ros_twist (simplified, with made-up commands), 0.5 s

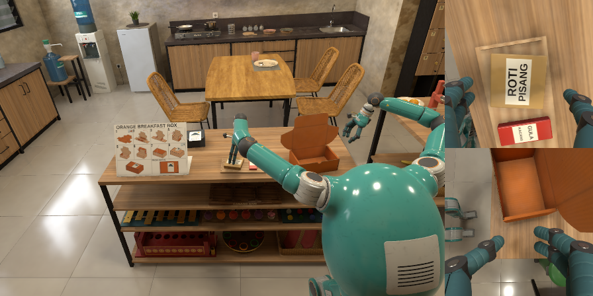R 539 -166 993, 10 36 -93, 99 -11 6, 40, tips 0 -29 146, 12 28 147, -12 28 147. L 669 430 878, 6 16 -99, 92 -40 0, 123, tips 0 71 145, 12 -69 147, -12 -69 147. Base. Camera -696 617 1813, 84 -7 -54, -12 -99 -6

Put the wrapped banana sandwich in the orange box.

right_twist: {linear: {x: 0.000, y: 0.000, z: 0.000}, angular: {x: 0.00, y: 0.00, z: 0.00}}
right_gripper: {position: 0.040}
right_thumb: {thumb_x: 0.000, thumb_y: 0.000, thumb_z: 0.000}
right_index: {index_x: 0.000, index_y: 0.000, index_z: 0.000}
right_middle: {middle_x: 0.000, middle_y: 0.000, middle_z: 0.000}
left_twist: {linear: {x: 0.001, y: 0.008, z: -0.098}, angular: {x: 0.00, y: 0.00, z: 0.00}}
left_gripper: {position: 0.109}
left_thumb: {thumb_x: 0.000, thumb_y: -0.013, thumb_z: 0.003}
left_index: {index_x: 0.000, index_y: 0.009, index_z: 0.003}
left_middle: {middle_x: 0.000, middle_y: 0.009, middle_z: 0.003}
cmd_vel: {linear: {x: 0.000, y: 0.000}, angular: {z: 0.000}}
